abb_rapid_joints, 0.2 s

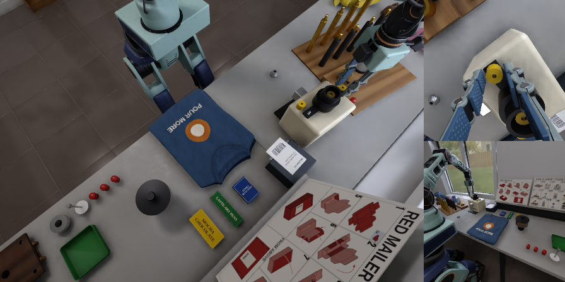R joints -25 55 -3 56 2 69 142, 631 259 194, 0 0 -100, 87 -50 0, 32. Torso joints 355. Base. Camera 651 -308 759, -29 22 -93, 68 73 -4
MoveAbsJ [-24.5,55.1,-2.5,56.0,2.1,68.9,142.3], vmax, fine, tool0;
g_MoveTo 32.4;
Set_torso [355.0];
Set_base [0.0,0.0,0.0];

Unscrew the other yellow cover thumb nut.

MoveAbsJ [-24.5,55.1,-2.5,55.9,2.1,68.9,142.3], vmax, fine, tool0;
g_MoveTo 10.4;
Set_base [-0.1,0.1,0.0];
